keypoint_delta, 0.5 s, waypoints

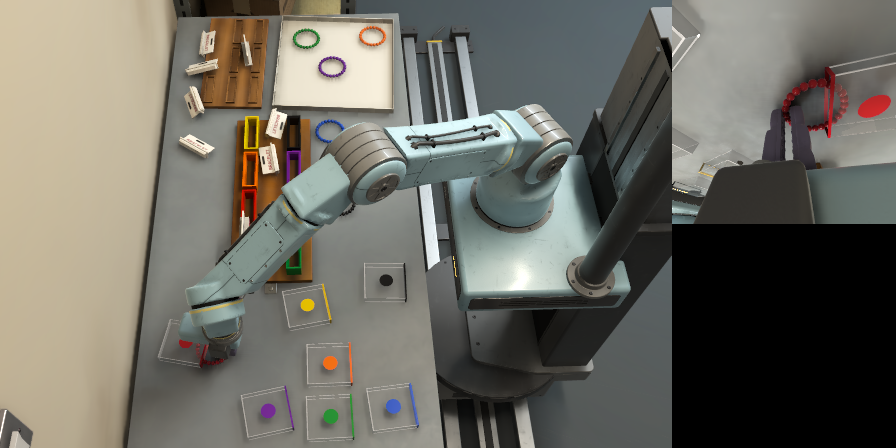R -189 1263 524, 0 100 0, -98 0 18, 7. Base. Camera 1281, 0 85 53, 100 0 0

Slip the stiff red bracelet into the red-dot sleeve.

R482502502515500497485500503 B500500500
